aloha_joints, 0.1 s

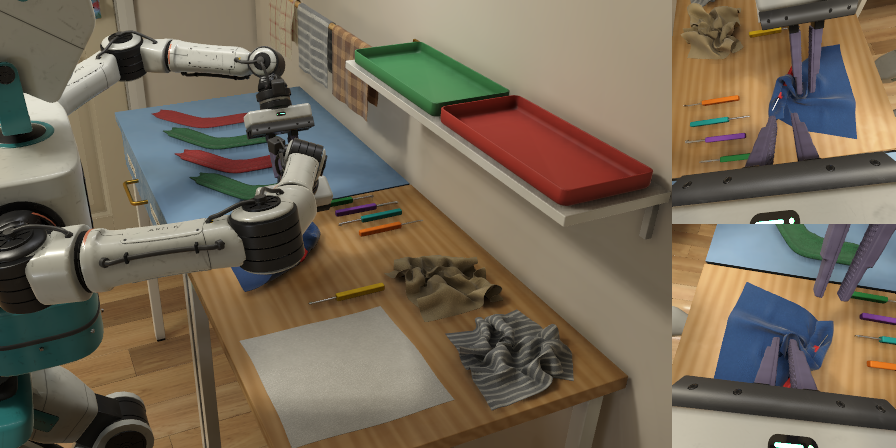R joints 99 23 -101 89 -66 56 -31, 489 43 806, 1 51 -86, 100 -1 0, 16. L joints 103 41 -101 79 -53 71 -58, 543 127 859, 0 -53 -85, -100 1 0, 25. Torso joints 198. Base. Camera 96 -1138 1554, 34 80 -50, 92 -39 0
[1.801, 0.710, -1.758, 1.372, -0.931, 1.248, -1.009, 0.20, 1.728, 0.409, -1.765, 1.551, -1.158, 0.973, -0.546, 0.13, 0.198, 0.000, 0.000, 0.000]

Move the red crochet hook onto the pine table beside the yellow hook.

[1.801, 0.709, -1.758, 1.372, -0.931, 1.248, -1.009, 0.20, 1.729, 0.411, -1.765, 1.550, -1.157, 0.974, -0.547, 0.13, 0.198, 0.000, 0.000, 0.000]
